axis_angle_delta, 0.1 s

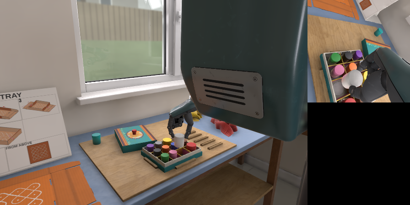R 380 -146 108, 1 1 -100, 71 71 1, 20, tips 15 22 124, 15 69 125, 6 45 63, -10 42 56, -22 42 51. Base. Camera -124 330 422, 79 -56 -26, -58 -81 -1

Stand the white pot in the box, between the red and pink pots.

position: -0.8 -0.8 -0.8; rotation: -0.80 0.59 0.08 0.5; gripper: 0.5; thumb: 0.1 1.0 -0.2; index: 0.1 -0.9 -0.2; middle: 0.0 0.0 0.0; ring: 0.0 -0.1 0.1; little: 0.1 -0.1 0.1
base: 0.0 0.0 0.0
